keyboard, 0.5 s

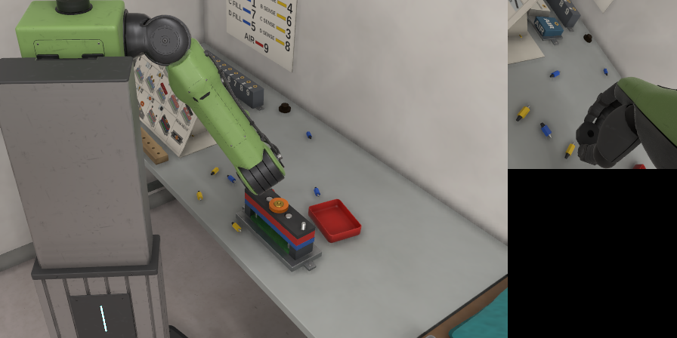R -36 922 1345, 7 99 -15, 55 8 83, 28, tips 16 25 124, 24 68 125, 6 68 125, -10 43 56. Base. Camera 1085, 1 60 80, 100 -2 0

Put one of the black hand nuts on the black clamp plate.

> s1 e1 x15 thumb -1 -1 0 B -30 4 -13.9
